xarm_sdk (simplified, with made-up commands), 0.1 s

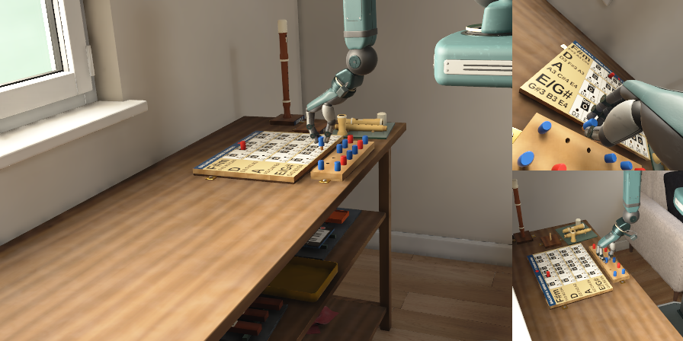R 489 -34 867, 0 0 -100, 99 -11 0, 7, tips 15 34 124, 24 58 126, 6 55 125. Base. Camera -202 1444 1318, 49 -81 -31, -86 -50 -7
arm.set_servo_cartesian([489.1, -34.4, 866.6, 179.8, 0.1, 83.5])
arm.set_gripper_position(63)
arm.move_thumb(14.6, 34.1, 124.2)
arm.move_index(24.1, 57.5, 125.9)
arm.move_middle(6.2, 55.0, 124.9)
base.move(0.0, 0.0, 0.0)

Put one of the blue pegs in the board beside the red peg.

arm.set_servo_cartesian([534.8, -51.8, 872.3, 179.8, 0.1, 82.0])
arm.set_gripper_position(0)
arm.move_thumb(16.4, 43.8, 121.3)
arm.move_index(22.4, 50.1, 123.5)
arm.move_middle(6.1, 51.3, 123.1)
base.move(-0.2, 0.0, 0.0)
